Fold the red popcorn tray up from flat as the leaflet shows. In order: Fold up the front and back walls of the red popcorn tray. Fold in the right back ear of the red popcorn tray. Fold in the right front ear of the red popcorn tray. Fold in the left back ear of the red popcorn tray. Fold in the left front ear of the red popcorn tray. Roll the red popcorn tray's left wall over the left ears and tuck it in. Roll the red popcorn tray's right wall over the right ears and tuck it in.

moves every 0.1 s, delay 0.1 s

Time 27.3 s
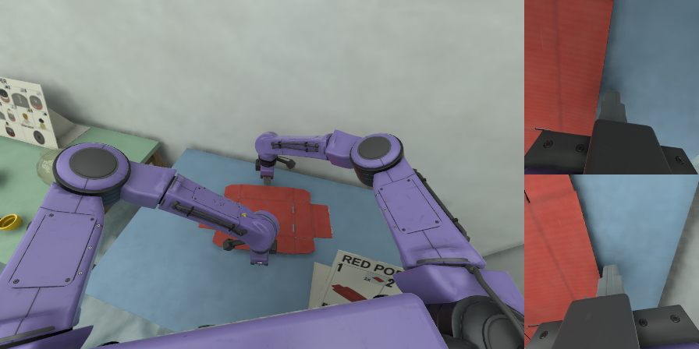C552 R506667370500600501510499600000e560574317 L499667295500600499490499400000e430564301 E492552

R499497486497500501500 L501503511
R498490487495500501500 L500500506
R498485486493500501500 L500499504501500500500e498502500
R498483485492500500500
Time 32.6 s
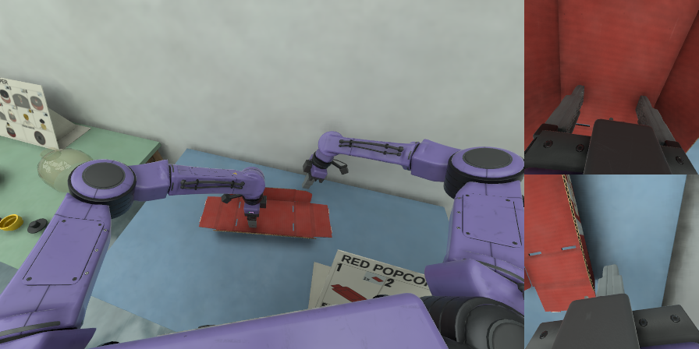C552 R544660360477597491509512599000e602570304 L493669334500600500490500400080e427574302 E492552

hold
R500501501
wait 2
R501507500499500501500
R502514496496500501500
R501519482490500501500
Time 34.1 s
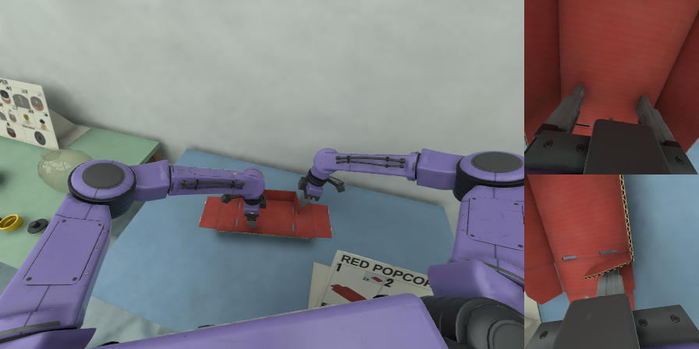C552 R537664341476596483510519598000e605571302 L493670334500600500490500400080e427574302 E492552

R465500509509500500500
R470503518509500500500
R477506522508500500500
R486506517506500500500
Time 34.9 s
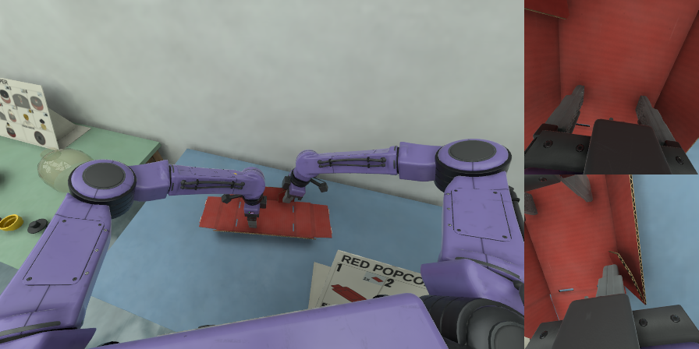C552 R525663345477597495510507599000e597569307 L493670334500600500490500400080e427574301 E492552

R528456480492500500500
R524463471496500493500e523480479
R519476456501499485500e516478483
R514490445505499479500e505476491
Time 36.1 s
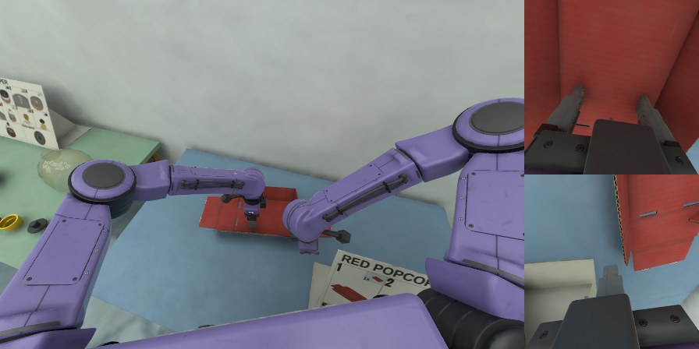C552 R539653299529595507510490599000e590549307 L493669334500600500490500400080e427574302 E492552

R502535509505500499500e484524513
R502530523510500499500
R502524536515499500500
R502511541514498505500
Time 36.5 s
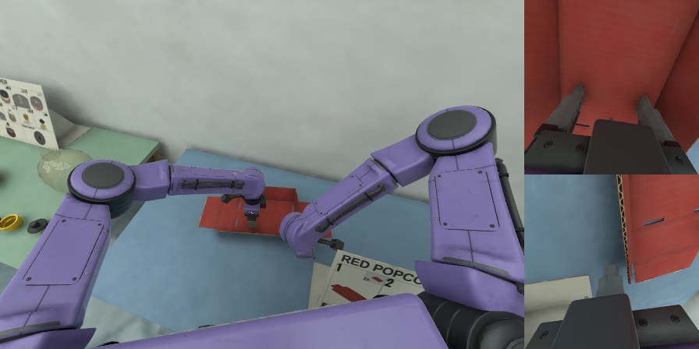C552 R539664303531594515510481598000e582555312 L493669334500600500490500400080e427574302 E492552

R500501539508497512500e534502488
R493493535501496517500e547501481
R485491532496495519500e544502480
R476492526493495519500e533505484
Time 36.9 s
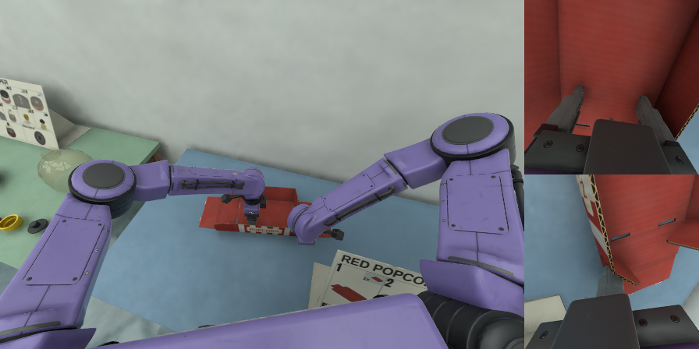C552 R539665316519596523510475596000e589557310 L493670334500600500491500400079e427574302 E492552

R468493520492496519500 L500506499
R464496509491497519500
R463498499492497520500
R465502490492498519500
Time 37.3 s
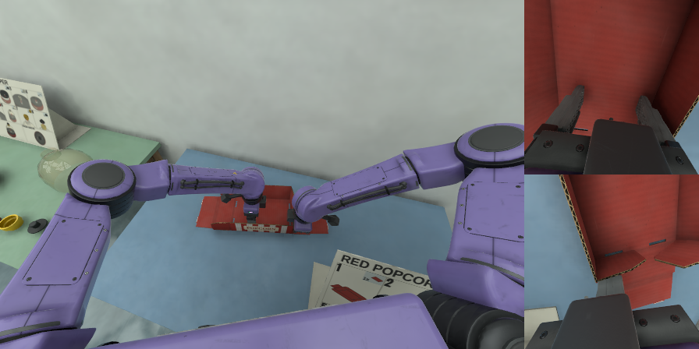C552 R529663321496599515510486598000e598558305 L492670334500600500490500400080e427574302 E492552

R471505484493499517500
R482506486495499511500
R493502493498500505500
R508491506502500496500e503494497
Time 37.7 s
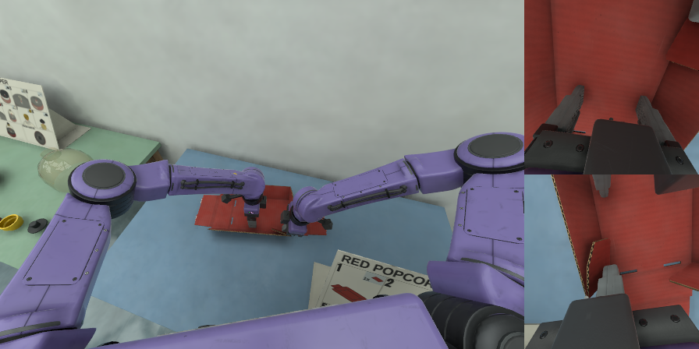C552 R521664317480598508510494599000e600562304 L493670334500600500490500400080e427574302 E492552

R520478517505501488500e501481496
R528464518507502484500e501470492
R528456515507502483514e501465490 L500504500
R515463517503502488510 L500496500500500500500
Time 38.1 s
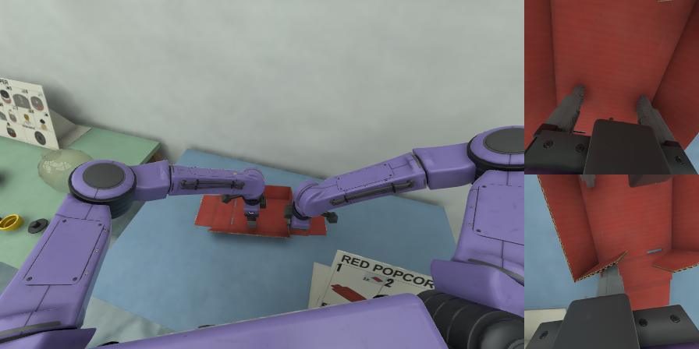C552 R527657321491599513510487599000e601558303 L493670334500600500490500400080e427574302 E492552

R499476522498501493511 L498486501500500499460
R486487527494501497500 L487471505499500497460
R479493527493500498530 L474461510498500495460e466482492
R476502519493500499500 L464458517497500494460e458486488
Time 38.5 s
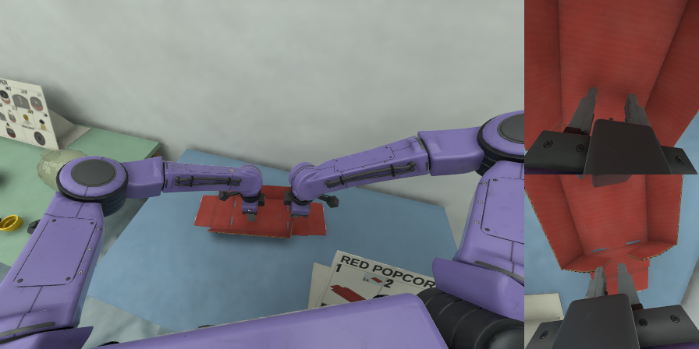C552 R527649328499599511510489599034e597551302 L490664334502600500490500401035e424571301 E492552

R473512511493500499531 L461460522496500493465
R472519505493500500500 L462467531495500493500
R473524503494500500500 L465476541495499493500
R480529502496500501500e477521514 L471489550496499493500
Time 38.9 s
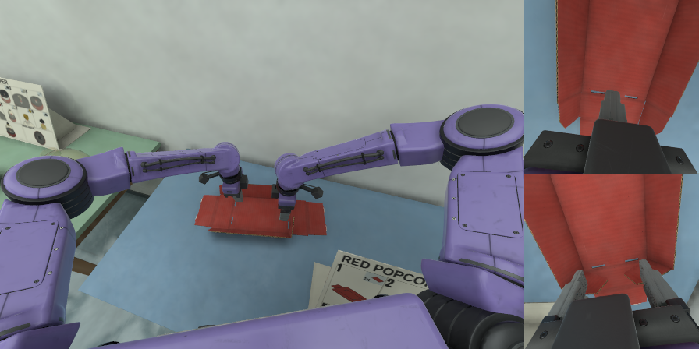C552 R518652332501600503510497599080e588552309 L478651343510599495490496401000e412567297 E492552

R488533502e483523511 L476499556496499492500
R494536501e487525509 L480505558496500493500
R497536500500500500500e489522507 L483508556497500493500
R498529500 L489518538498500495500
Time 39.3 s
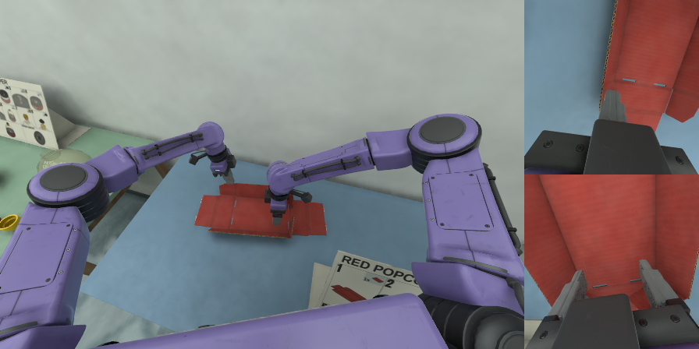C552 R514663333500600500510500599080e581560313 L470650362518598489490491401000e415573298 E492552

R500520500 L494529518498499497500
R499512500 L498527504
R500508499 L500517499
R500505499
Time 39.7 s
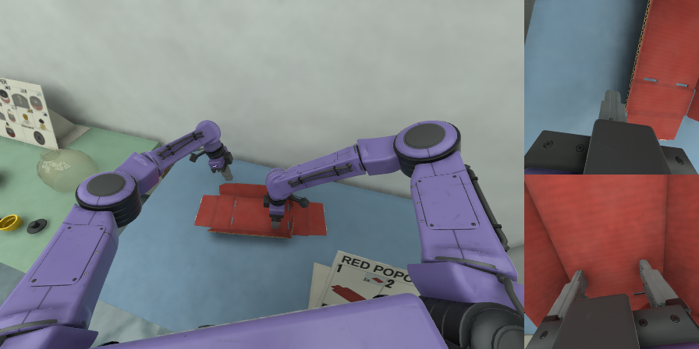C552 R513670333500600500510500600080e578564314 L468658368522597487490489401000e426582300 E492552

hold
hold
hold
hold
L490509502499500501500
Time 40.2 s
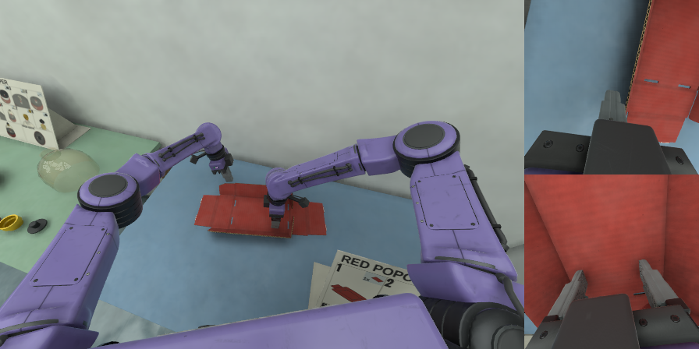C552 R513670333500600500510500600080e578564315 L468659368522597487490489401000e426582301 E492552

L483518500496500501500
L482524485489500501500
L488522469484500501500
L494512461486500501500
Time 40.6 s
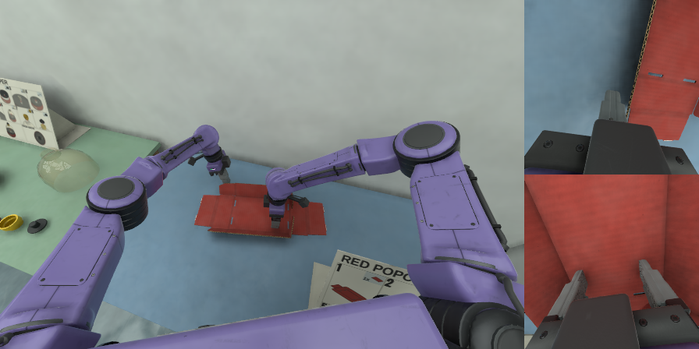C552 R513670333500600500510500600080e578564315 L464663368521596483490485402000e429586300 E492552

L498502462e462494492
L505500463500501501500
L514499466505501500500
L524494474508501499500
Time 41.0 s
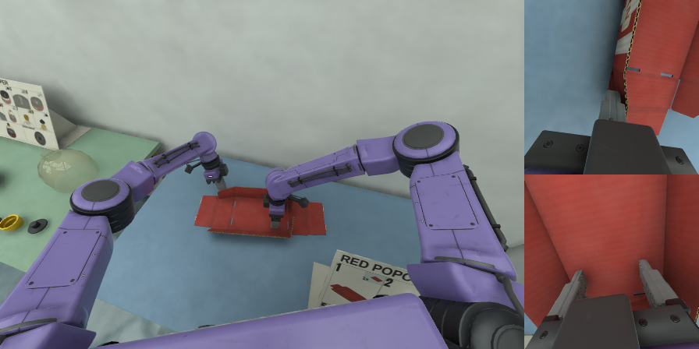C552 R513670333500600500510500600080e577565315 L462664357520594472491474404000e419585299 E492552

L531492482509500499500
L535495493510500499500
L536499503510500499500e506498502
L532503512509500498500
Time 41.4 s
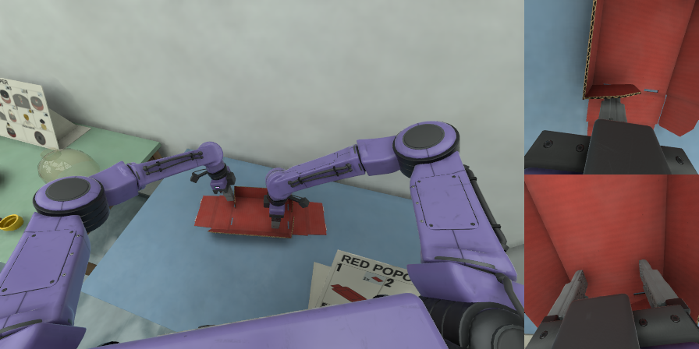C552 R513670333500600500509500600080e578565315 L472663348520596483491485402000e411580297 E492552

L526506517508500498500
L516506515
L507502507
L492491494498500500500
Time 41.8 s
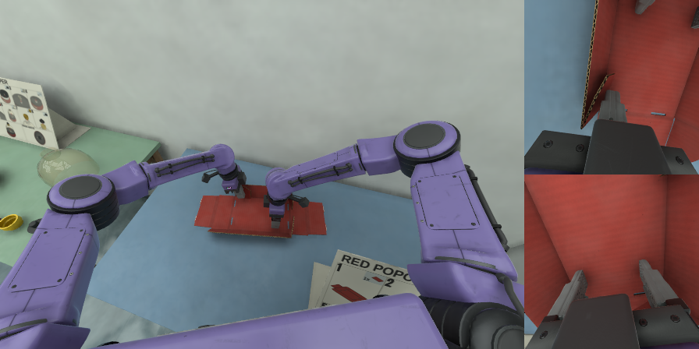C552 R513670333500600500509500600080e578564315 L481664352522597492490494401000e416581299 E492552

L481478484494500501500
L471464484491500501500
L469456486491500501500
L470463476497500500500e462478483
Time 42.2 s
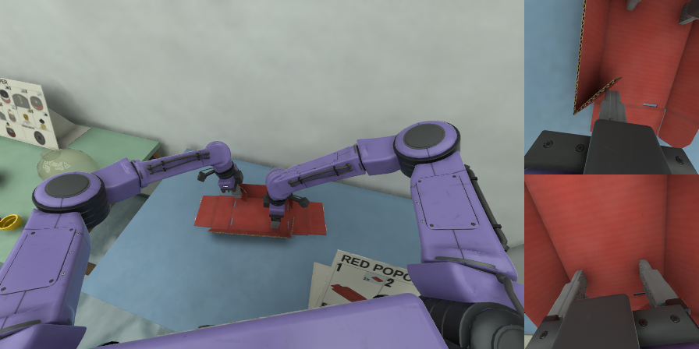C552 R513670333500600500509500600080e578564315 L477658349521597488490490401000e412577297 E492552

L472475461503500500500e451480473
L475489448507500499500e444485464
L477497442509500499500e447489460
L480502439510501499500e451493457
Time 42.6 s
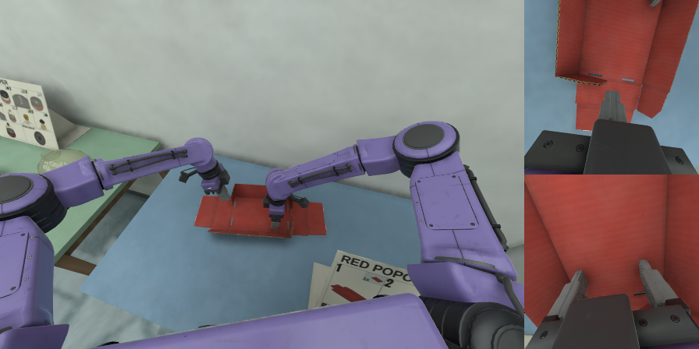C552 R513670333500600500509500600080e578565315 L468649341521597488491489401000e397570290 E492552

L481506439510501499500e456498455
L482508438510501499500e459502452
L483510442510500499500e464506452
L489517461508500499500e478510468
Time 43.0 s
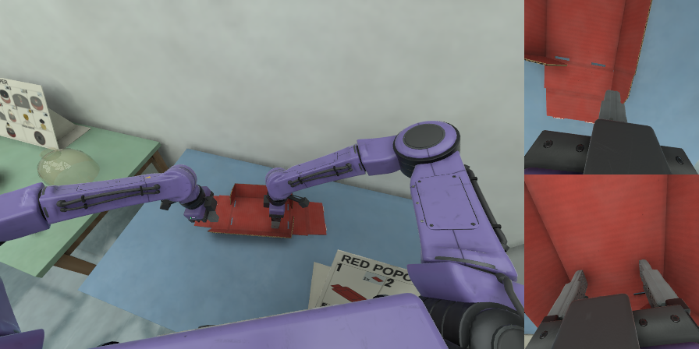C552 R513670333500600500509500600080e578564315 L461649321522597500490502401000e381568275 E492552

L496526483506500499500e490513487
L500533499504500499500e501515501
L501535509505500500500e505517507
L501531522510500499500
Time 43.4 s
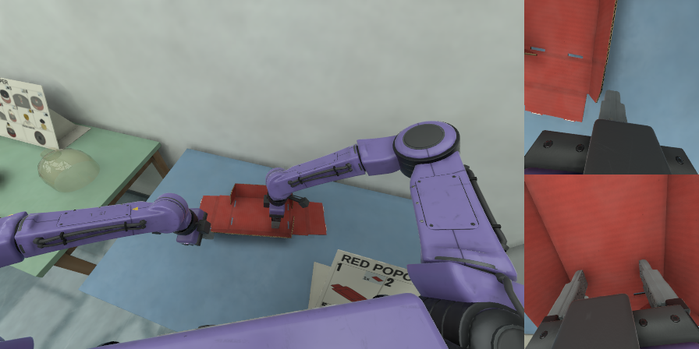C552 R513670333500600500509500600080e578565315 L457656309524597509490512401000e376572268 E492552

L503524535515500499500
L504512541513500499500
L506502540
L512500536499500500500
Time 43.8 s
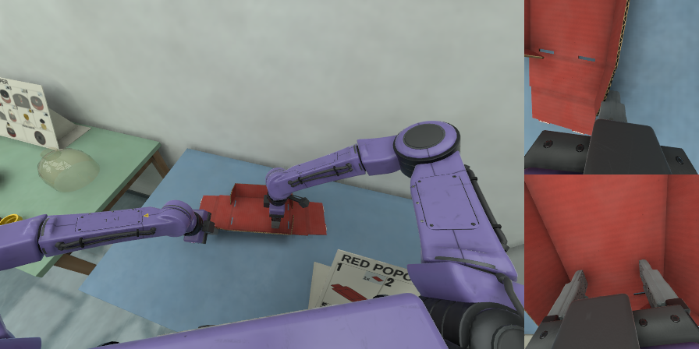C552 R513670333500600500510500600080e578565316 L458665318525594523490526404000e378577271 E492552

L520499534494499501500e525500531
L529497526491499502500
L534493514490500501500
L536495501490500501500
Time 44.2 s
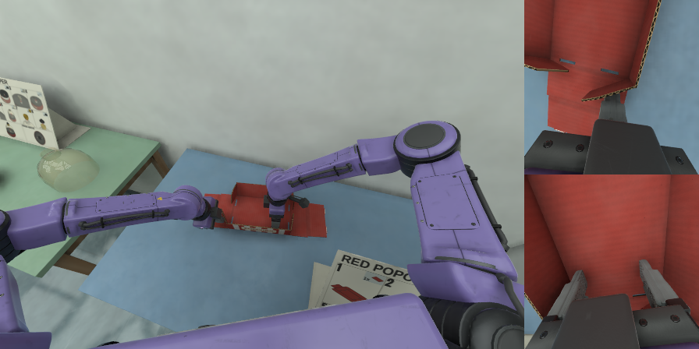C552 R513670333500600500510500600080e578564315 L463664327525595520490523403000e385576280 E492552

L535498492490500501500
L529503484491500501500
L522506480492500500500e515503511
L513506483e506505504
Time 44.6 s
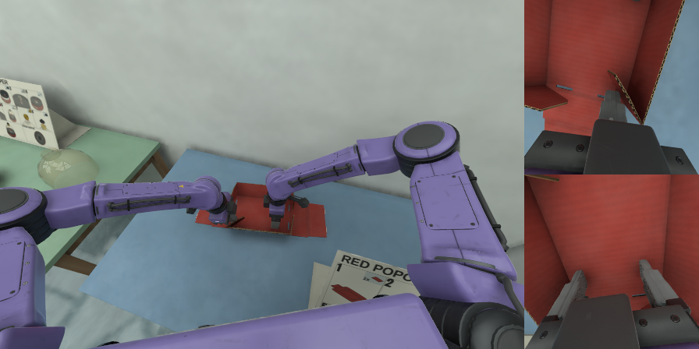C552 R513670333500600500510500599081e578564315 L474663327523597509490511401000e395575288 E492552

L505502492e502504501
L494491508502500500500e494496496
L484478520506500500500e487489491
L476463523509500499500e477482482
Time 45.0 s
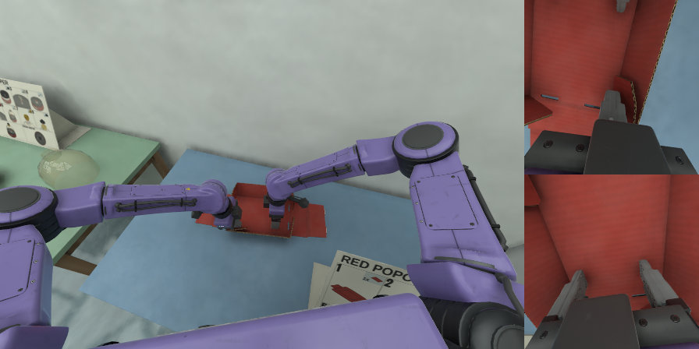C552 R513670333500600500510500599081e578565315 L478664323523597504490506401000e396576289 E492552

L473456518508499499500e474479478
L479460511504492500500e480480482
L486471507499484501514
L489485507496479501510
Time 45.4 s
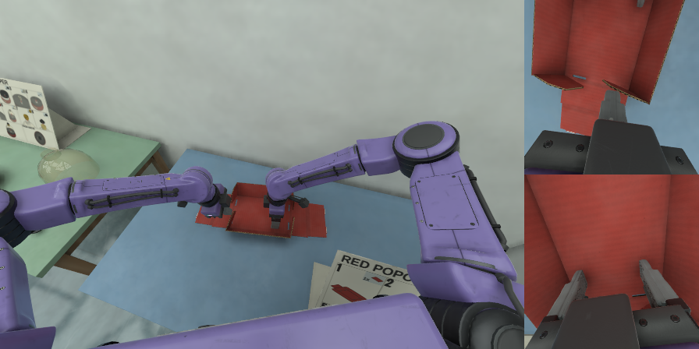C552 R513670333500600500510500599081e578565315 L471652329524596513491515402000e388570283 E492552

L487493510495477501513
L483499511494476501500
L481500512494476500517
L481500512494475500500e498496498
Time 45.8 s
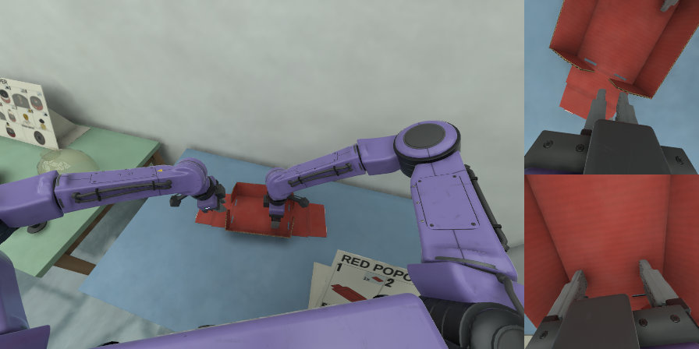C552 R513669333500600500510500599081e578564315 L466646332519597514518511402019e388565282 E492552

L481501512495475501509e499497499
L482501512495476501500
L481501512495476501508
L482500512494476501500
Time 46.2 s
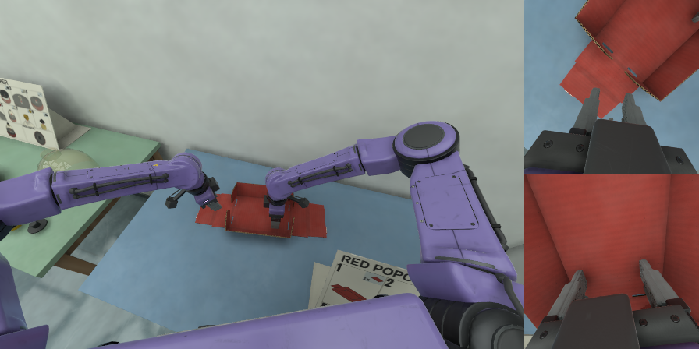C552 R513670333500600500510500599081e578565315 L460647335516598513542505409036e388564282 E492552

L482501512494476501510
L484505510494476501500e502500502
L486510507495476500510e503502503
L489515504495476500500e504502504
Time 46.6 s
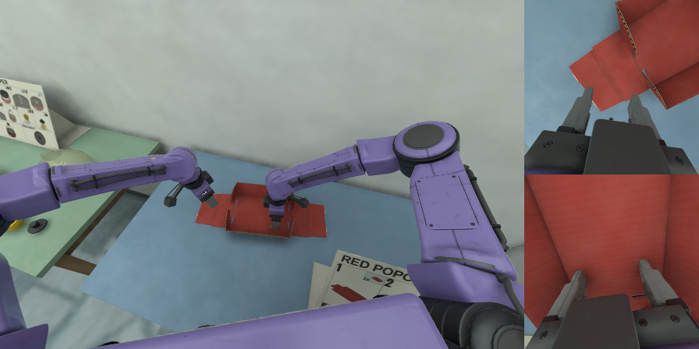C552 R513670333500600500510500599081e578565315 L454647339511599510566500425054e389563283 E492552

L492518503495476501510e506503506
L494520502494476501500
L493521501494476501510
L493521501495476501500
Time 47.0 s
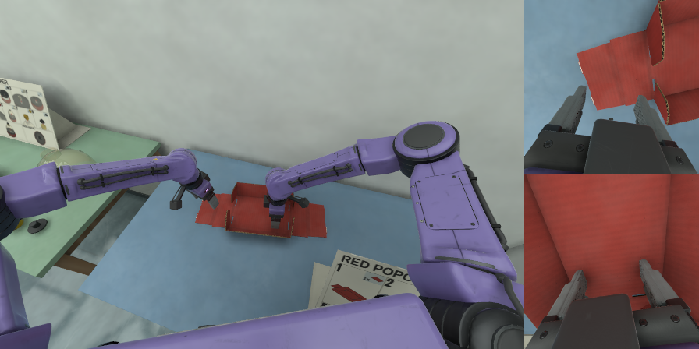C552 R513670333500600500510500599080e578564315 L451652341508599507584497446074e391564284 E492552

L493521501495476501510
L493521501495476500500
L494520501495477500500e506509506
L495514501496484500500
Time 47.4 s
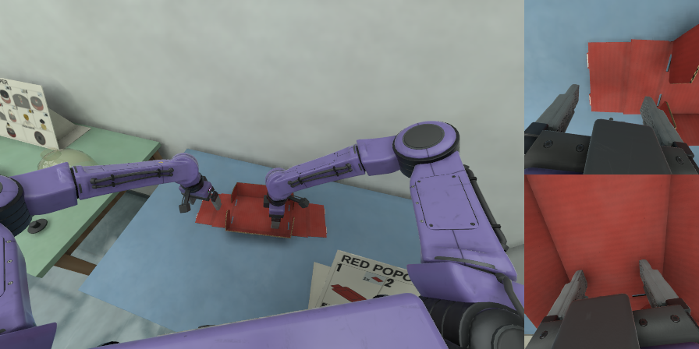C552 R513670333500600500510500599080e578565315 L448660341506600502597495476094e393565287 E492552

L498507501
hold
hold
hold
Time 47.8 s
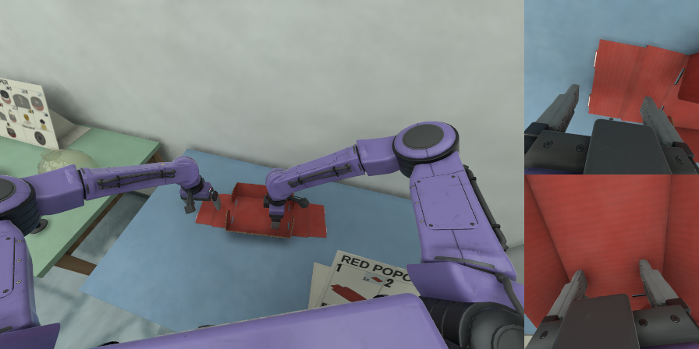C552 R513670333500600500510500599080e578565315 L447664341506600499599494490094e394567288 E492552

R501507500 L505512504500502500500
R501508500 L509522507500504500500
R501509500 L510524506
L509517504
L510509501
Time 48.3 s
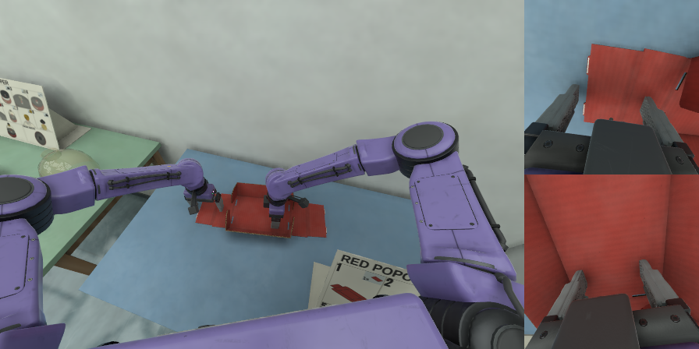C552 R513670333500600500510500599080e578565315 L449668342506600499599494487094e397570291 E492552

L512503500
L512500500
L510495500
L508489500e497497498
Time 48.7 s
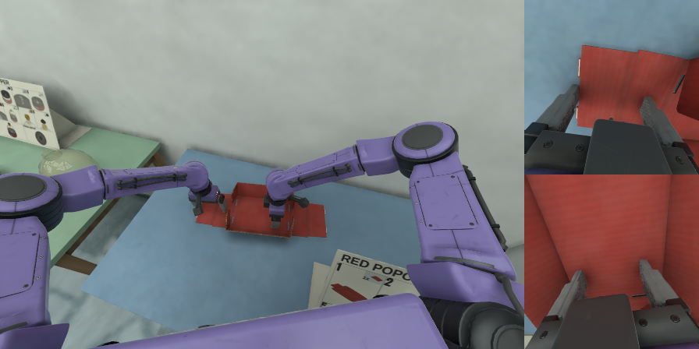C552 R513670334500600500510500599080e578565316 L451670343505600499599495487094e400571292 E492552

L510483500
L512482500
L515482499
L517483499
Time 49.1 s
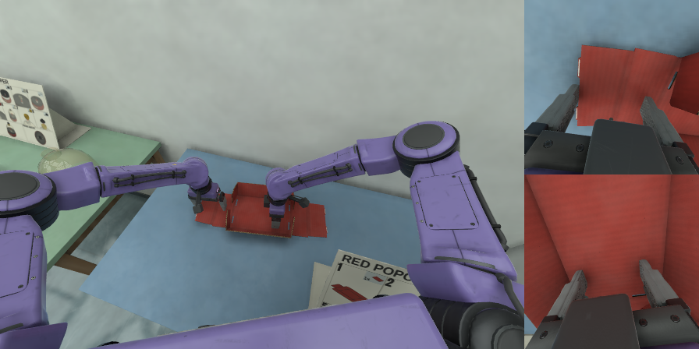C552 R514670333500600500510500599080e578565315 L452665342504600499599496487094e400568292 E492552

L518486499
L516491499
hold
hold
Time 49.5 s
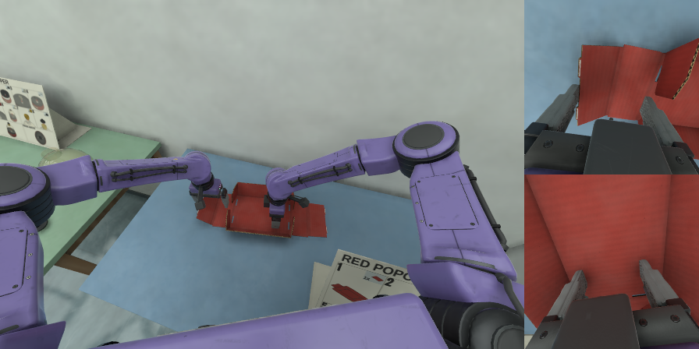C552 R514670333500600500510500599080e578565316 L455660342503600500599497487094e401565292 E492552

hold
hold
L494512502500500498500
R501506500 L481518502499501499500e488514494
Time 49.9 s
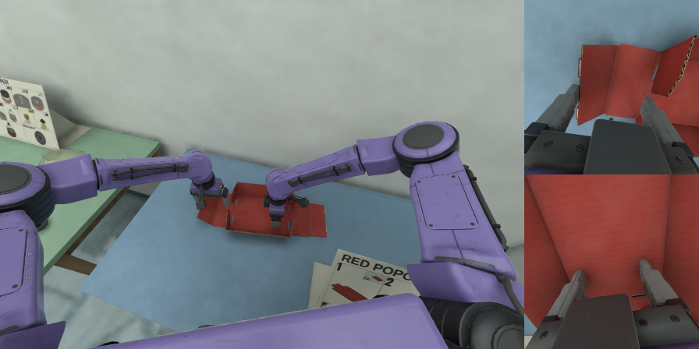C552 R514670334500600500510500599080e578565316 L456659342503600500599497487094e401564292 E492552

R501494500500502500500 L464517499492501501500
R501480500500503500507e508486496 L451507493485500502460
R504464501e514479493 L443499488480500504460
R507454501501502500512e519475490 L444496484478500505460
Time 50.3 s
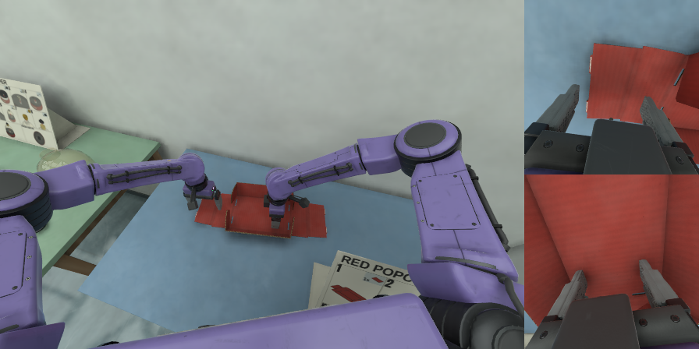C552 R513668332500600499512501599082e578563314 L446663341501600492599498486080e397567289 E492552

R509452501 L457497482477500505475
R514455501 L474500482477500504500
R530469500 L488501488483501502500
R545487497e542495479 L496501494
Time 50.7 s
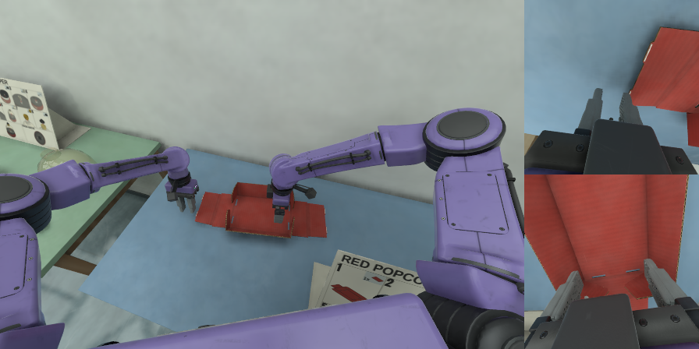C552 R516655333500600501513499599094e585554311 L431663337496596471599500487028e398569290 E492552

R540506495
R524517496 L501500498499500501500
R508518498
R501513500499500499491
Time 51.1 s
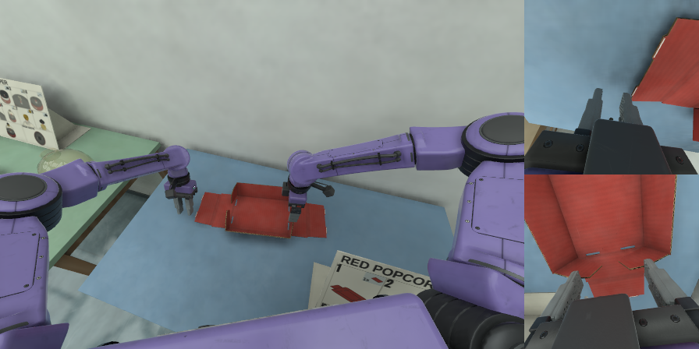C552 R528651332500600500513500599094e595554305 L429663334495591460599500486028e399571291 E492552

R499511499
R500512498500500500473
R501513499
R501512500501500500480
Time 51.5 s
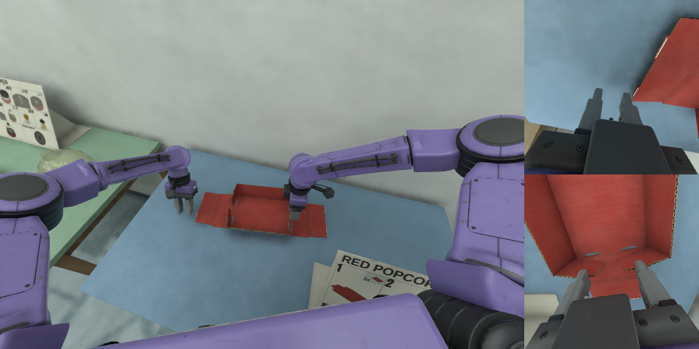C552 R529654332500600499513500599065e595555306 L429663334495591460599500486028e400571292 E492552

R501515499
R500513500500500500481
R500515500
R500511501
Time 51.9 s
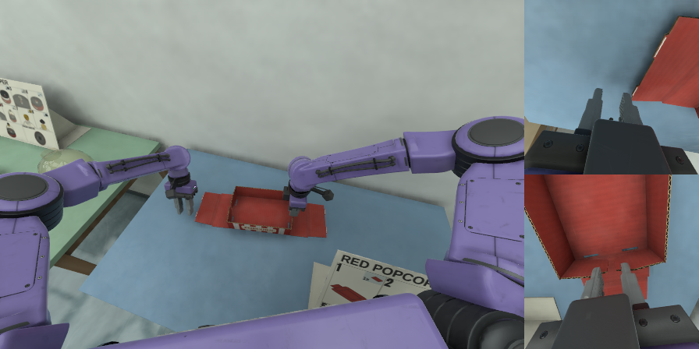C552 R529656332500600500513500599029e594556307 L429663334494591460599500486028e400571292 E492552

hold
hold
hold
hold
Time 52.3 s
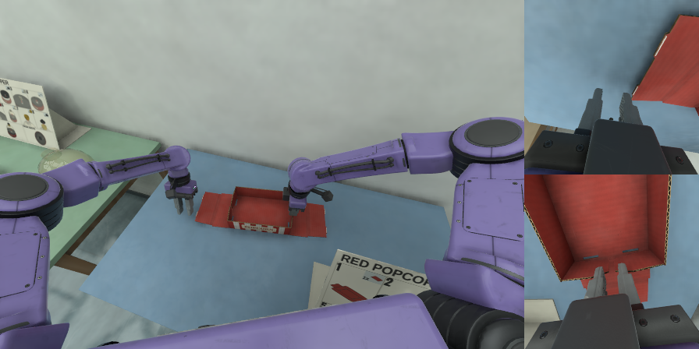C552 R529657333500600500513500599021e594557307 L429663335494591460599500486028e400571292 E492552

L500501502
L500502503
hold
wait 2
L500511502492500501500
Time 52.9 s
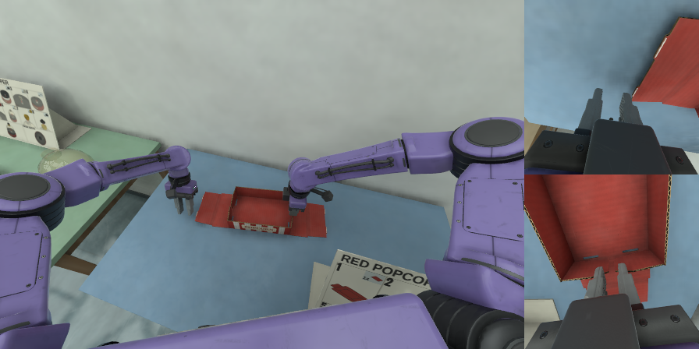C552 R529657333500600500513500599021e594557307 L429663335494591460599500486028e400571292 E492552

L503520502484500502500
L508519502477500503500
L514509502477500502500
L515496502483501498500
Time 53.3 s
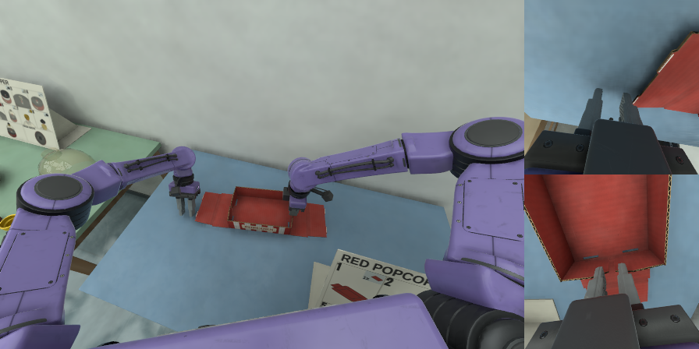C552 R529657333500600501513499599021e595557307 L430668335493584447599500487028e410578297 E492552

L513487501489501493500
L513482500494500489500
L517478500497500487500
L522473499498499487500e485487498
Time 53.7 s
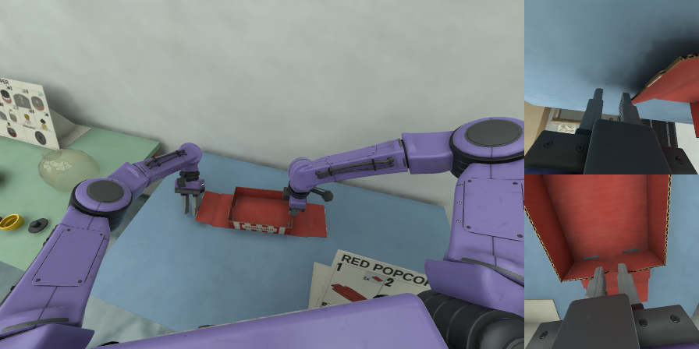C552 R529657333500600500513500599021e595557307 L433666335494575434599495486027e420584299 E492552

L528467499499499489500
L534464498499499493500
L539464497500500497518
L543471496500500502500
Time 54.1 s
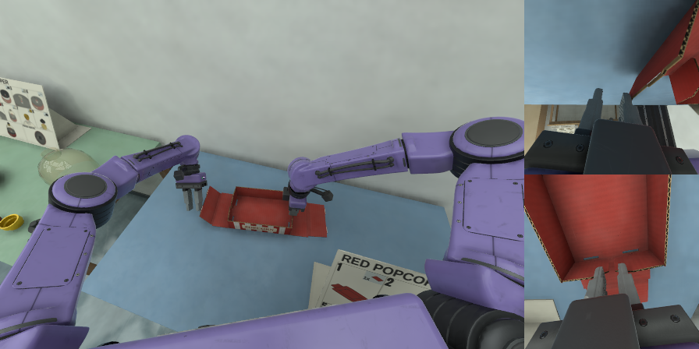C552 R529657333500600501513500599021e595557307 L441654334505574433597481486028e416578299 E492552

L546480496501499507517
L547492496501499510500e524491506
L546501496501499511500
L545510496501500510500
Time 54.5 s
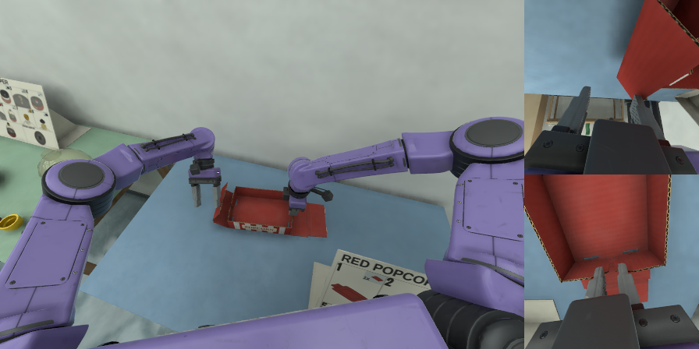C552 R529657333500600501513500599021e595557307 L455646332501575433598486486061e420571301 E492552

L544515496501500509500
L532519497
L518520499500500504500
L509516500500500503500
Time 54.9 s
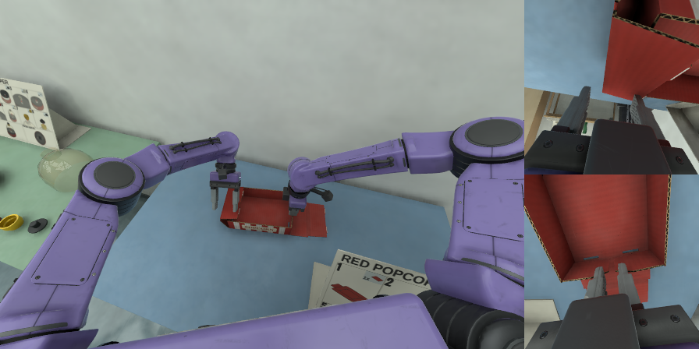C552 R528657333500600500513500599021e594557307 L470650330493575434599497486062e432574303 E492552

L508511501500500504500
L507505501
L504503501
hold
